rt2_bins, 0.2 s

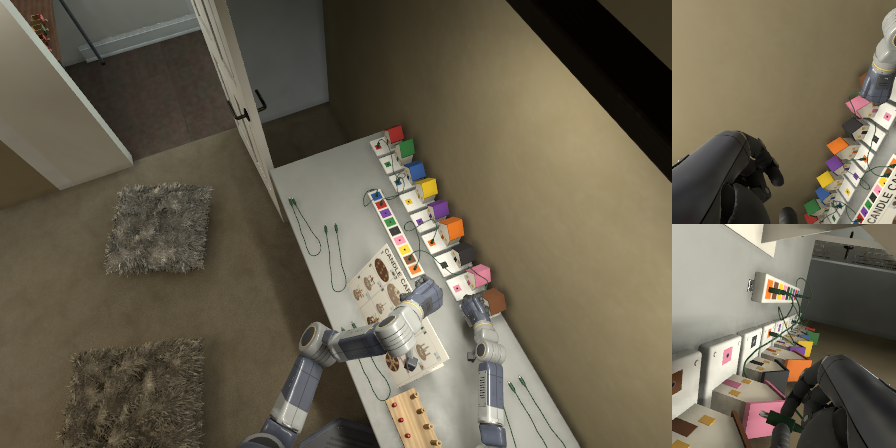R 721 -308 141, 76 -40 -52, 46 89 -1, 1, tips 19 34 106, 19 56 108, 7 44 63, -10 43 56, -22 41 51. L 557 -54 552, 56 32 -76, -50 87 0, 12, tips 18 -28 106, 18 -65 107, 7 -44 75, -10 -41 66, -21 -39 59. Base. Camera 193 28 1607, 42 14 -89, 26 -97 -3

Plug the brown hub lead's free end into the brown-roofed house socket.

0 127 130 111 134 130 134 255 127 127 129 128 129 129 128 129 127 128 128 128 128 128 128 128 128 128 128 128 128 223 128 128 128 128 128 128 128 128 128 128 128 128 128 128 128 128 128 128
